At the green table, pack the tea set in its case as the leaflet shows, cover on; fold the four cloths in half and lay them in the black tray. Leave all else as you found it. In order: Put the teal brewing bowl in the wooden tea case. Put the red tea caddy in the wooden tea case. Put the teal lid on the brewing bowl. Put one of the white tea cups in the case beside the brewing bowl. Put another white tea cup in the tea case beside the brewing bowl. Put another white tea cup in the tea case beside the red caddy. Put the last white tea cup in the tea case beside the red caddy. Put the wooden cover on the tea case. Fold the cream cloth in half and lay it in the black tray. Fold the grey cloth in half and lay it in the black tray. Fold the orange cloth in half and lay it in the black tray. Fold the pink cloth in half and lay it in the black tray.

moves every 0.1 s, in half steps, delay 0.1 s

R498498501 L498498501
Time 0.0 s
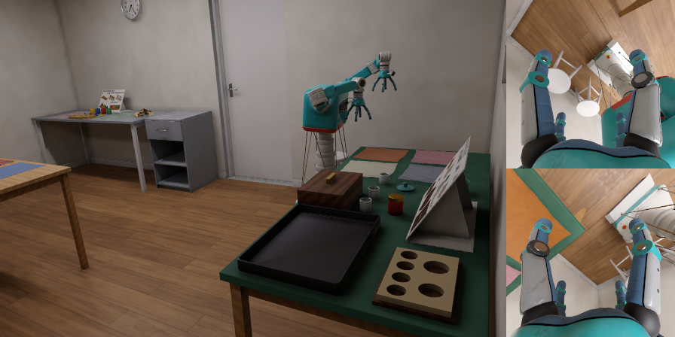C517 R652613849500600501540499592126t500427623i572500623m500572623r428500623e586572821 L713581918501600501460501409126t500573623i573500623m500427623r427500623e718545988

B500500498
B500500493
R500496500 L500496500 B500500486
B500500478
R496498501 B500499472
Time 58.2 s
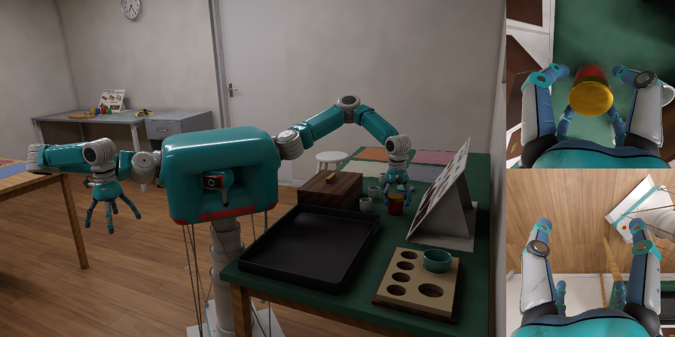C517 R388613515500600501596499526126t500427623i572500623m500572623r428500623e325571550 L624645590500600500414500450078t500547623i546500623m500456623r455500623e594565652

Lt500495500i495500500m500505500r505500500
Lt500495500i495500500m500505500r505500500
Lt500495500i495500500m500505500r505500500
Lt500495500i495500500m500505500r505500500
Lt500495500i495500500m500505500r505500500
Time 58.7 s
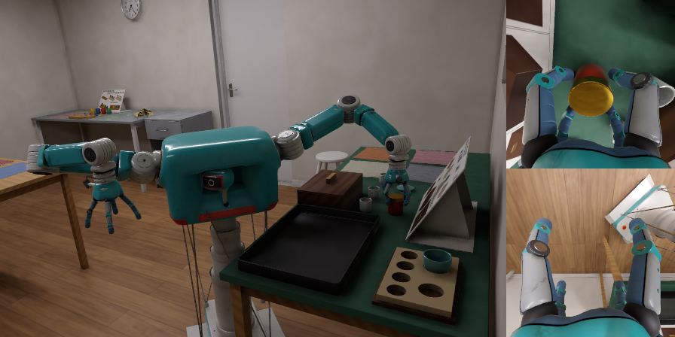C517 R388613515500600501596499526126t500427623i572500623m500572623r428500623e325571550 L624645590500600500414500450066t500541623i539500623m500462623r462500623e594565652

Lt500495500i495500500m500505500r505500500
Lt500495500i495500500m500505500r505500500
Lt500495500i494500500m500505500r505500500
Lt500500501i499500500m500505500r505500500
Lt500501500m500502500r501500500
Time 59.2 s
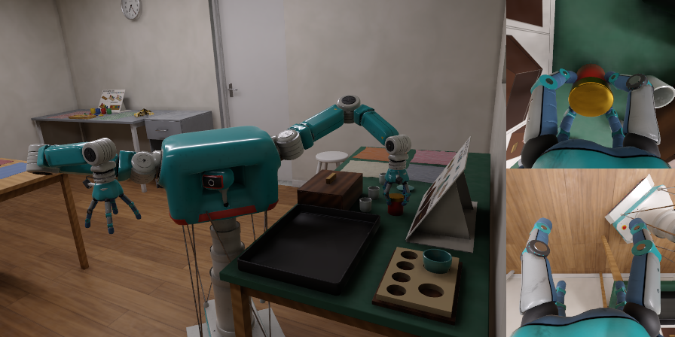C517 R388613515500600501596499526126t500427623i572500623m500572623r428500623e325571550 L624645590500600500414500450053t500535624i534500624m500469624r468500623e594565652

Lt500493498i489500497m500510497r509500497
Lt500485495i479500493m500518493r518500494
Lt500480493i473500489m500526489r526500489
Lt500482494m500525489
hold
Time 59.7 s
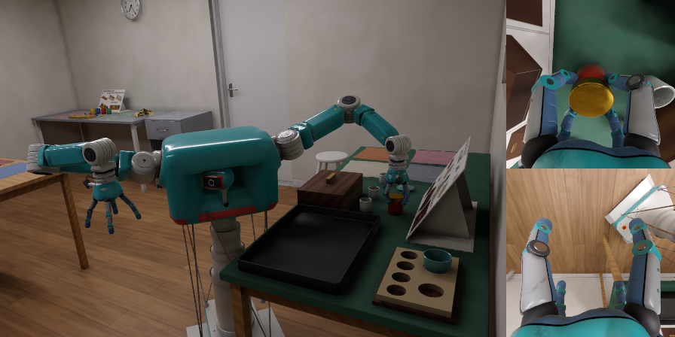C517 R388613515500600501596499526126t500427623i572500623m500572623r428500623e325571550 L624645590500600500414500450050t500534623i533500623m500471623r470500623e594565652

hold
L500478500
L500458500
L498438499e492502514
L497426495e495504511
L490426481e502502499
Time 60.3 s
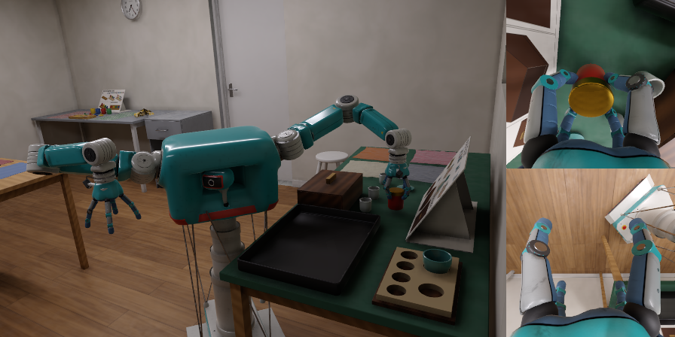C517 R388613515500600501596499526126t500427623i572500623m500572623r428500623e325571550 L624635590500600500414500450050t500534623i533500623m500471623r470500623e593565654

L486434467
L486452465
L489468472
L494482484
hold
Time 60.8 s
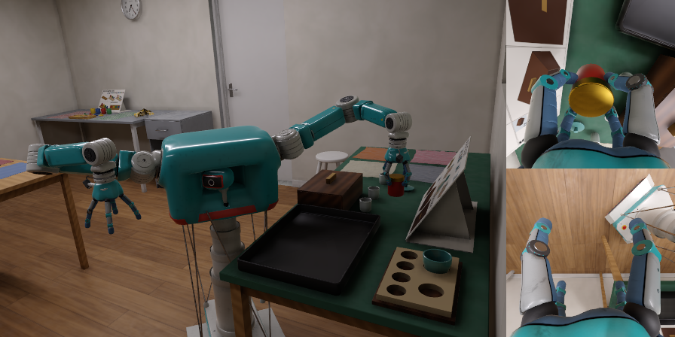C517 R388613515500600501596499526126t500427623i572500623m500572623r428500623e325571550 L621622582500600500414500449050t500534623i533500623m500471623r470500623e595565651

hold
hold
L499498502 B500500497
B500500488
B500500474
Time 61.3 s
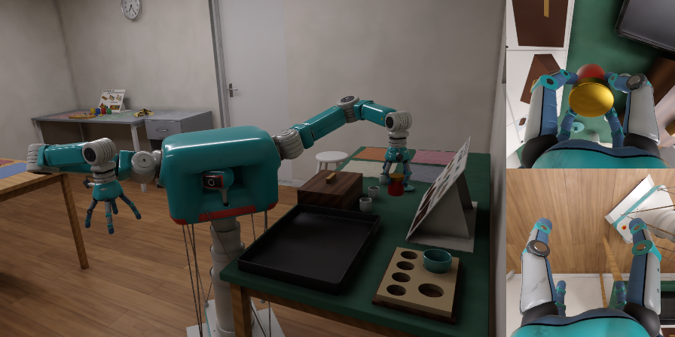C517 R387613516500600501597499526126t500427623i572500623m500572623r428500623e325571550 L621621581500600500414500450050t500534623i533500623m500471623r470500623e595565650

L498496499 B500499460
R498498501 B500499449
L499498496 B500498439
B500497432
B500495427
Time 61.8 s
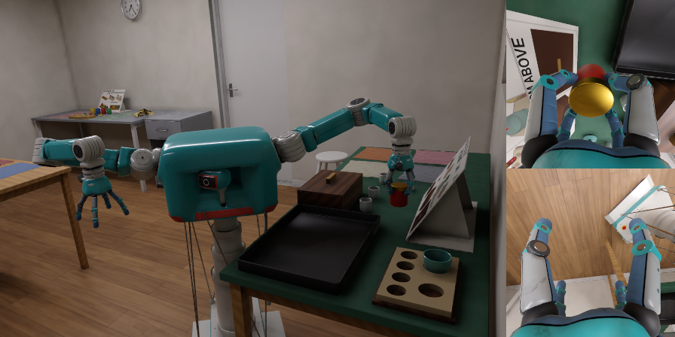C517 R373613530501600501600499509126t500427623i572500623m500572623r428500623e318570572 L614621554500600499406500465050t500534623i533500623m500471623r470500623e600565629

L500498500500502500500 B501494424
R499498502 L500498500 B501492425
B500491428
B500489436
B499487445
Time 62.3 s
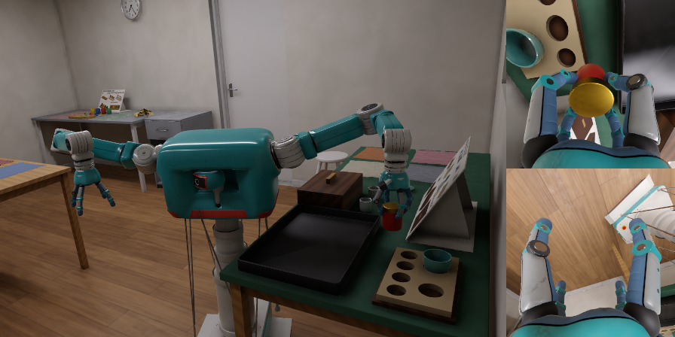C517 R355613556501600501598499481126t500427623i572500623m500572623r428500623e314570611 L594622512500600500400500493050t500534623i533500623m500471623r470500623e601565589

R499498498 Li475499490m499524490r525499490 B498486457
L501496502 B497485467
R501498498 L501496502 B497483479
Li475499490m499524490r524499490 B496482489
L501498502500498500500i475499490m499524489r524499489
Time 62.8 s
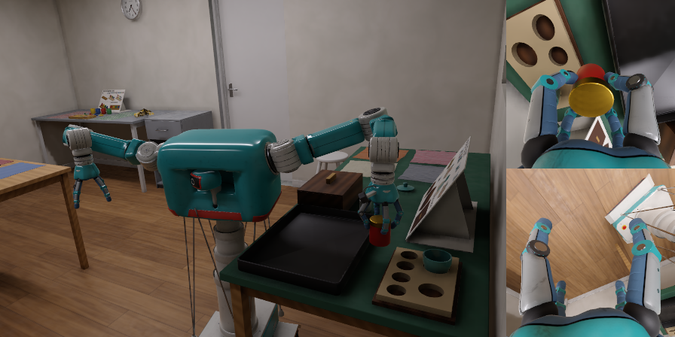C517 R349613568501600500595499468126t500427623i572500623m500572623r428500623e317570632 L580621494500600500400500507050t500534623i533500623m500471623r470500623e597565566

Li475499490m499524489r525499489
Li475499490m499524490r524499490
Li474499490m499524490r524499490
Li474499490m499524490r524499490
Li475499490m499524490r524499490
